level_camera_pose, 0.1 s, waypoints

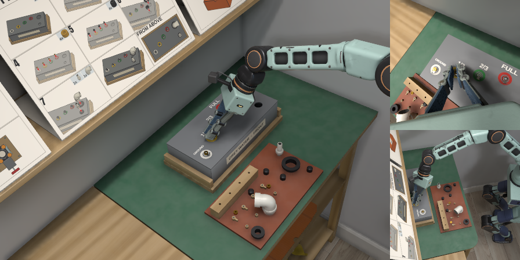R -45 951 916, -53 85 -6, -10 0 99, 10. Base. Camera 1871, -7 71 70, 100 10 0
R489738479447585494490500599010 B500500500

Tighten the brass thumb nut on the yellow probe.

R488738479447585496491499600000
